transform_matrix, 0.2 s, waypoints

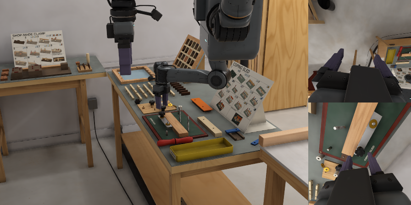R 240 -454 104, 0 -1 -100, 63 77 -1, 48. L 371 466 593, 0 0 -100, 0 -100 0, 94. Base. Camera 314 1497 883, -2 -93 -36, -100 3 -2
right matrix: -0.774 0.633 -0.004 0.240 0.633 0.774 -0.011 -0.454 -0.004 -0.011 -1.000 0.104; gripper: 0.048
left matrix: 1.000 0.000 0.000 0.371 0.000 -1.000 0.000 0.466 0.000 0.000 -1.000 0.593; gripper: 0.094
base: 0.000 0.000 0.000

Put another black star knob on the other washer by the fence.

right matrix: -0.776 0.631 0.001 0.240 0.631 0.776 -0.003 -0.453 -0.003 -0.001 -1.000 0.152
left matrix: 1.000 0.001 0.000 0.371 0.001 -1.000 0.000 0.466 0.000 0.000 -1.000 0.593
